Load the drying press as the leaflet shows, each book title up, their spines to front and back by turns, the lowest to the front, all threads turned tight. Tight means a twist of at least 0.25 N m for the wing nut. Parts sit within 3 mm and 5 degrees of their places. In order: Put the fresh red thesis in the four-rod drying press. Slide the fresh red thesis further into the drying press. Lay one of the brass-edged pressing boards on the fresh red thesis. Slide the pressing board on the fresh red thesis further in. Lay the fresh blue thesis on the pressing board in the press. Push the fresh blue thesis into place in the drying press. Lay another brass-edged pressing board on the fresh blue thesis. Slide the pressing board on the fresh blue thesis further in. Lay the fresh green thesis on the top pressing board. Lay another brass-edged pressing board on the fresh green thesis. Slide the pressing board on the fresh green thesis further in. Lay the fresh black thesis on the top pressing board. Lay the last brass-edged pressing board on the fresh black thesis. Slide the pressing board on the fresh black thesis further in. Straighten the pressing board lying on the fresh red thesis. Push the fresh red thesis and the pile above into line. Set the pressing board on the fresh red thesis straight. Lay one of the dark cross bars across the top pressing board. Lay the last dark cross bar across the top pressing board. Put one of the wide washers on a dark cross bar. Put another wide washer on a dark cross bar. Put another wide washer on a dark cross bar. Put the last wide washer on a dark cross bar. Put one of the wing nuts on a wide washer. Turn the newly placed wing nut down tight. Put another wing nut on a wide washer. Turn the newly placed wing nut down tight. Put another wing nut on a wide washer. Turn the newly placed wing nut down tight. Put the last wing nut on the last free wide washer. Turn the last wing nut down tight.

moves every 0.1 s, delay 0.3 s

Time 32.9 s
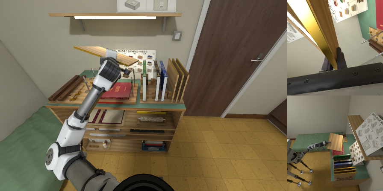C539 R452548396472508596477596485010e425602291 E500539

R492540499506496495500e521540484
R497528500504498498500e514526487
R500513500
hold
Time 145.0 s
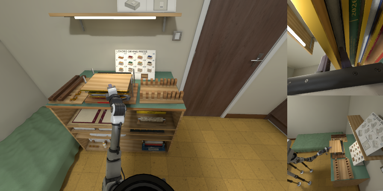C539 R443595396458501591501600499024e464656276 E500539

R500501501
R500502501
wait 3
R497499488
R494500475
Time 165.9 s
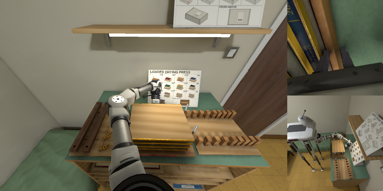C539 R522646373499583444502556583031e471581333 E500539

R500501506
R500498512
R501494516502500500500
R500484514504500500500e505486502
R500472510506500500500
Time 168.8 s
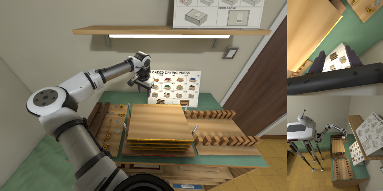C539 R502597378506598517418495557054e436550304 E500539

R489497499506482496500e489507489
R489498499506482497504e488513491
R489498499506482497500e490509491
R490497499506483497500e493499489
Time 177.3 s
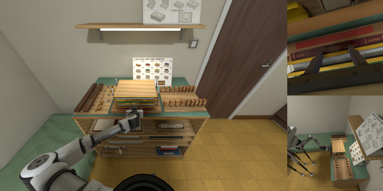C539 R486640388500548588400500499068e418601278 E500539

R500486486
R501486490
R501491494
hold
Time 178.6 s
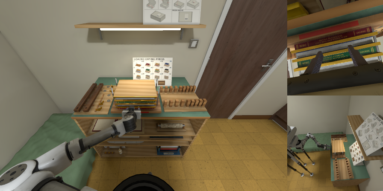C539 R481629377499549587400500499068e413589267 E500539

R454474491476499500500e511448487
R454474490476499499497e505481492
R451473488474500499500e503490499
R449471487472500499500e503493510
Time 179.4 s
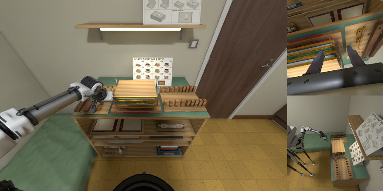C539 R443606367499590544400500498061e416550256 E500539

R470482491483500500500
R480489495489499501500
R490495497494499501500
hold
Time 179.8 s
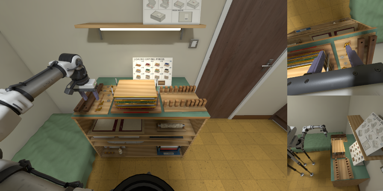C539 R424594362501599510400501499057e418548267 E500539

hold
hold
hold
hold
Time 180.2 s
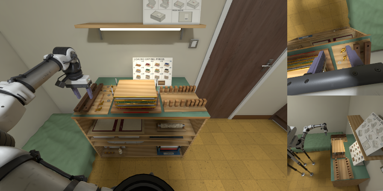C539 R419590361500600500400500498057e419547272 E500539

B504502500
B513505500
B525510500
B536514501
B546518501
B553521501
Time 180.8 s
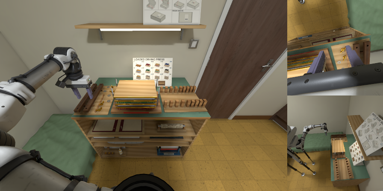C539 R419590361500600500400500498057e419547272 E500539

R500501501 B559524501
B563525501
B566526501
B566526501
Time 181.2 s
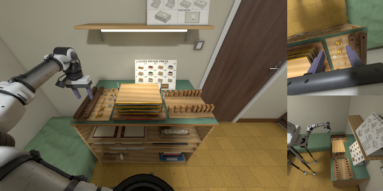C539 R419590361500600500400500498057e419547272 E500539

B563525501
B558523501
B552521501
B544518501
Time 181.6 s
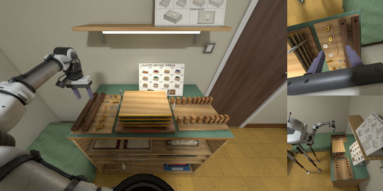C539 R419591361500600500400500498057e419547272 E500539

B535514501
B524509500
B513505500
hold
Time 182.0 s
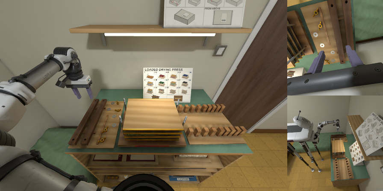C539 R419591361500600500400500498057e420547271 E500539

hold
hold
hold
hold
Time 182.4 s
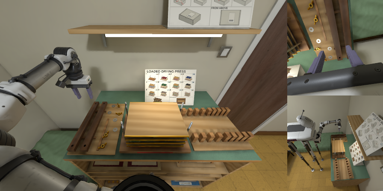C539 R419591361500600500400500498057e420547271 E500539

hold
hold
R500510500
R500522500
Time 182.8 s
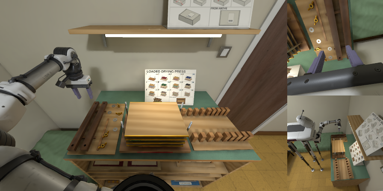C539 R419591361500600500400500498057e420547272 E500539

R500536500500501500500
R500544500e493519498
R500550500e493521498
R499551500500501499500e494521499
R499552500
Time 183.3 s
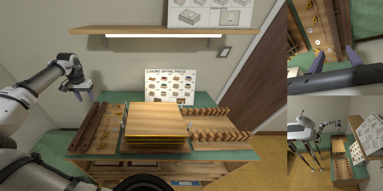C539 R419598361500600500400500498057e418551271 E500539

R500552500500501500500
R501548500
R500542500500501500500e497521502
R500537500e499515503
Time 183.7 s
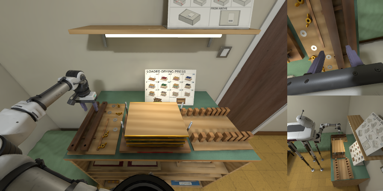C539 R419619361501600500400501500057e415560271 E500539

R500533500
R500528500
R500521500500500500500
R500513499
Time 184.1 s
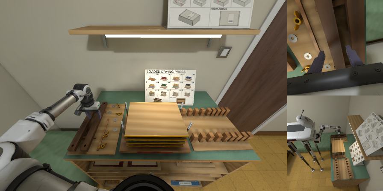C539 R419637361501600500400501501057e414569271 E500539

hold
hold
R500499500500500500460
R500499501500500500460
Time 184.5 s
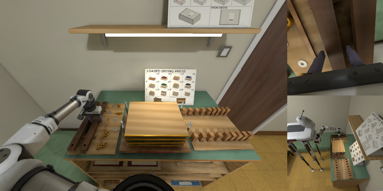C539 R419645361501600499400501501057e414573272 E500539

R500500501500500500460
R500500500
R500500500500500500460
R500500500500500500490
R500500500500500500490
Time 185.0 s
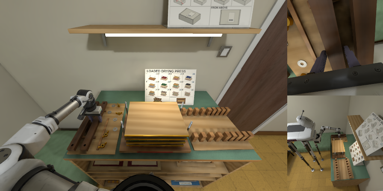C539 R419645361501600499400501501040e414573272 E500539

R500500500500500500490
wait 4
R500488500
R501475500
R501458500e501478497
R502447500e503470499
R504438500500501500500e504468498
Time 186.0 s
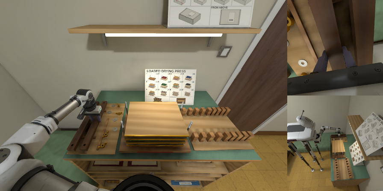C539 R419643361501600499400501501038e414573272 E500539

R508436500500504500500e506469500
R516437501500509500500e507470502
R526440502500515500500e509471505
R539449502500522500500e509477508
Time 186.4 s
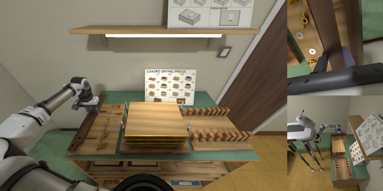C539 R420622361501600499400501502038e415563271 E500539

R549459502500528500500e509483511
R555469502500531499500e509487515
R558477502500532499500e509491517
R560486502500532499500e509496520
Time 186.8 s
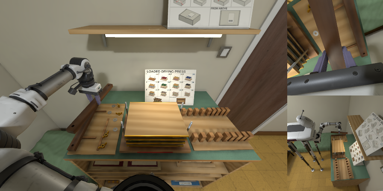C539 R432599362500600500403500526038e418552272 E500539

R562493502500532500500e510499524
R563498502500532500500e511501527
R565501502500532499500e513502529
R565502502500532499500e516503532
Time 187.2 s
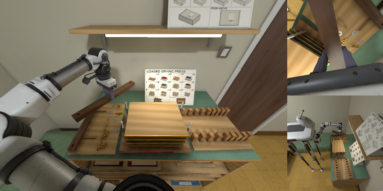C539 R456591362501600500425501566038e422548279 E500539

R565502501500532499500e519504534
R564502501500532500500e522503535
R564504501500530500500e526503536
R560506501500522499500e526502533
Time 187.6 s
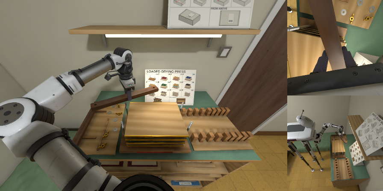C539 R482592363501600499462501592038e427549291 E500539

R553508500500513499500e525502529
R540507500e520501521
R528506500e515502515
R514503501e508500507
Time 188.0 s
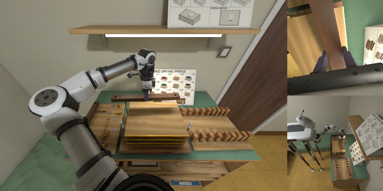C539 R507594363501600499498501600038e437550305 E500539

R505501500500500500500
hold
hold
hold
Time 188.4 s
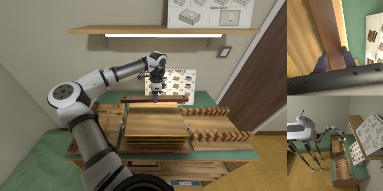C539 R517596363501600499500501600038e443550312 E500539

R500500500
R500502499
R500504498
R501504497500500501500
R501504498
R501504499
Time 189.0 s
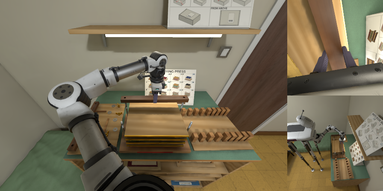C539 R517597363501600499500501600038e444551312 E500539

R500505499
R500505499
R500505500
R500505500
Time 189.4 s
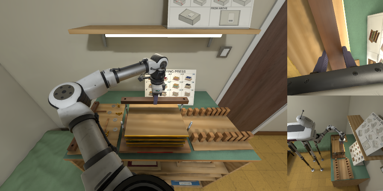C539 R518599362500600499500501600038e443551312 E500539

R500505500
R499505500
R500505500
R500505500
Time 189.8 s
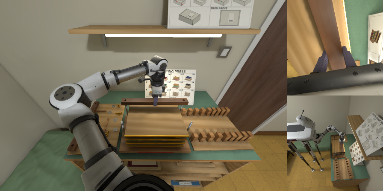C539 R518601362500600499500501600038e443553313 E500539

R500505500
R500504500
R500504500e499499499
R500505500e499499499
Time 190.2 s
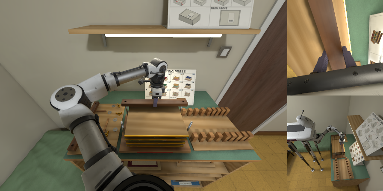C539 R518604362500600499500501600038e443554313 E500539

R500505500
R500505500
R500505500
R500505500
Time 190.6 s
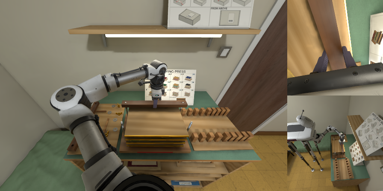C539 R518606362500600499500501600038e443554313 E500539

R500505500
R500505500
R500505500
R500505500
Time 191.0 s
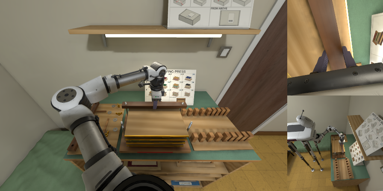C539 R518608362500600499500501600038e442556313 E500539

R500505500
R500499500500500500500
hold
hold
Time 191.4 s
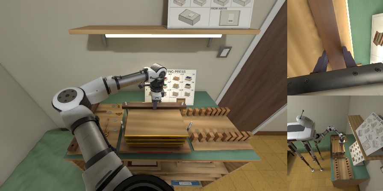C539 R518610362500600499500501600038e442556313 E500539

hold
hold
hold
R500500500500500500518
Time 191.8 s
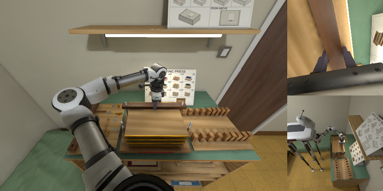C539 R518610362500600499500501600038e442556313 E500539

R500500499
hold
hold
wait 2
R500498500
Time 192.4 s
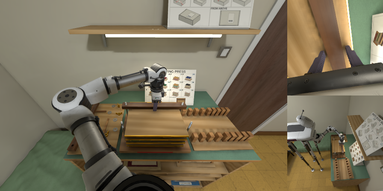C539 R518610362500600499500501600056e442556313 E500539

R500487500
R500475500500499500500
R498463500500494500500e503481495
R496461500500487499500e503477493
R492471500500478499500e499480490
R486486499500471500500e494486488
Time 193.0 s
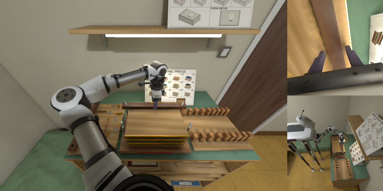C539 R518605362500600499500501600056e443555313 E500539

R471495500500468500500e486491481
R457497500500469500500e478494473
R443498499500475499500e472499466
R436499499500481500500e471502464
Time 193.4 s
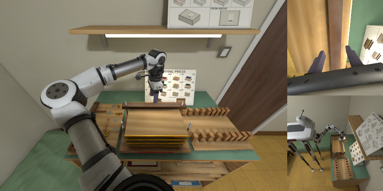C539 R514593362500600499472501596056e442547309 E500539

R432500499499486500500e473504464
R432500499499488500500e477505466
R432501499500489500500e480506468
R432501499500489501500e483506471
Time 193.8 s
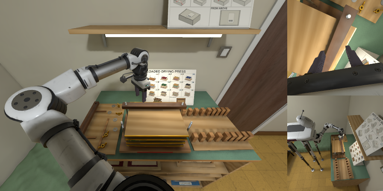C539 R494592362501600500440501580056e432546296 E500539

R432500500500489501500e486505474
R432500500500489501500e489504477
R432500500500489501500e491505481
R432501499500489501500e493504484
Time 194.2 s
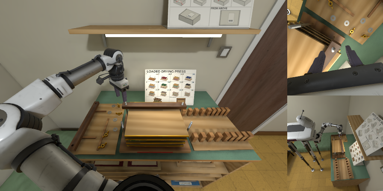C539 R466592361502600499428502569056e423548283 E500539

R433503499500487500500e494505488
R434508499500485500500e495507492
R439519500500480501500e495511495
R445532499500475501500e494516497
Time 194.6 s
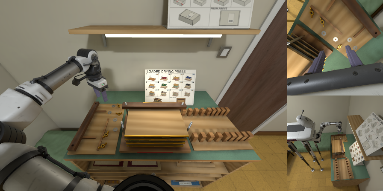C539 R438593361501600499418501557056e419550275 E500539

R455545499500471501500e494519498
R465553499500471501500e494522499
R477555500500479501500
R486552500500487501500
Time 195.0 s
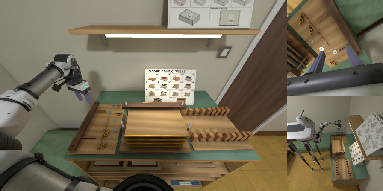C539 R413600361501600499405502532056e417555272 E500539

R493541500
R497528501
R500514501
Re500499500
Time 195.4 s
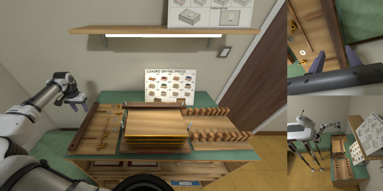C539 R402621361501600499400501502056e415565272 E500539

hold
hold
R500502500
R500511500
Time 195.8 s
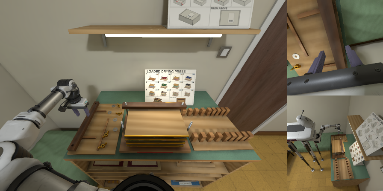C539 R402629361501600499400501501056e414569272 E500539

R500522500
R500530500
R500532500
R500530500e500512500
